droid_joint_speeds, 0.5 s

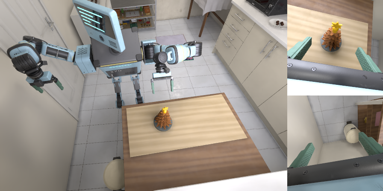R joints 28 126 27 101 130 -102 25, 392 -407 1152, 0 0 -100, 0 100 0, 110. L joints 150 67 -89 138 -102 85 69, 463 263 1060, 67 -3 -74, -4 -100 0, 110. Torso joints 344. Base. Camera 973 90 1769, -57 5 -82, 16 99 -5

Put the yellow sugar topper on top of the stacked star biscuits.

[0.00, 0.00, 0.00, 0.00, 0.00, 0.00, 0.00, 0.00, 0.00, 0.01, 0.00, 0.01, 0.00, 0.00, 0.00, 0.00, 0.000, 0.000, 0.000, 0.000]
